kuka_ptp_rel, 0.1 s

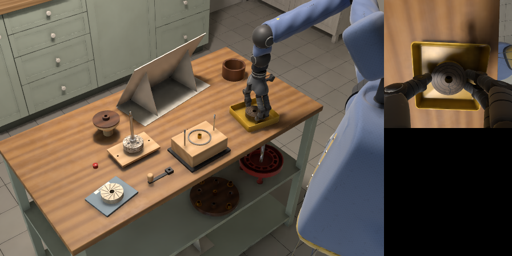R joints 123 68 -133 129 -73 1 1, 544 -431 889, 0 -1 -100, -83 55 0, 70, tips 0 -46 176, 15 46 178, -15 46 178. Torso joints 660. Camera 23 1093 2122, 36 -67 -64, -87 -49 1

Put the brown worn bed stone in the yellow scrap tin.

PTP_REL {A1 -0.40, A2 0.03, A3 -0.04, A4 0.01, A5 0.24, A6 -0.37, A7 -0.01}
GRIP(55.1)
